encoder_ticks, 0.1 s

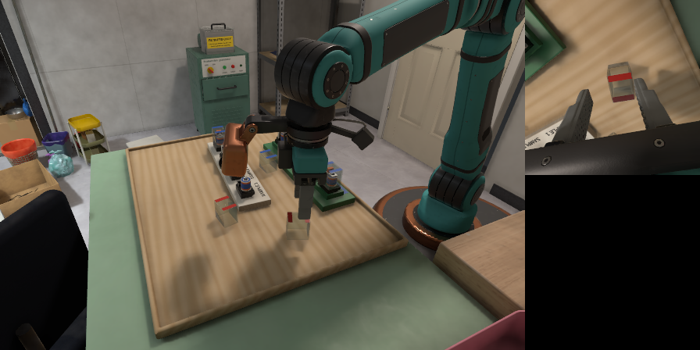R joints -31 15 86 0 79 37, 696 388 916, 0 -1 -100, 9 100 -1, 49. Camera 816 833 1263, -9 -84 -54, -99 11 0
1690,2214,3030,2045,2948,2466,49

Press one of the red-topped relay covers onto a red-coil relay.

1689,2228,3023,2051,2940,2493,49
